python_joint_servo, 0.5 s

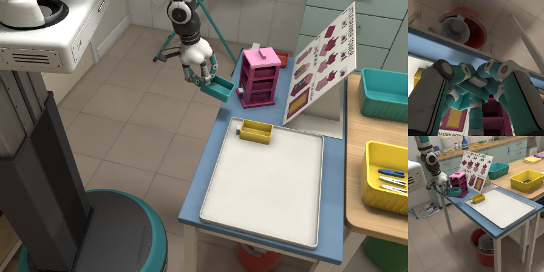R joints -34 44 129 39 -9 -54, 425 218 126, 25 5 -97, 64 74 20, 18, tips 0 -17 147, 16 -5 146, 11 14 147, -10 13 147, -15 -5 147. Torso joints 894. Base. Camera 464 -726 830, -2 70 -71, 100 6 3
arm.servo_j([-0.594, 0.773, 2.246, 0.680, -0.152, -0.940])
arm.gripper.move(0.018)
arm.move_thumb(0.000, -0.017, 0.147)
arm.move_index(0.016, -0.005, 0.146)
arm.move_middle(0.011, 0.014, 0.147)
arm.move_ring(-0.010, 0.013, 0.147)
arm.move_little(-0.015, -0.005, 0.147)
torso.move(0.894)
base.move(0.000, 0.000, 0.000)

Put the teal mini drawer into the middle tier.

arm.servo_j([-0.717, 0.890, 2.150, 0.766, -0.312, -1.441])
arm.gripper.move(0.003)
arm.move_thumb(0.000, -0.007, 0.142)
arm.move_index(0.004, -0.001, 0.140)
arm.move_middle(0.003, 0.002, 0.140)
arm.move_ring(-0.001, 0.009, 0.143)
arm.move_little(-0.006, -0.006, 0.142)
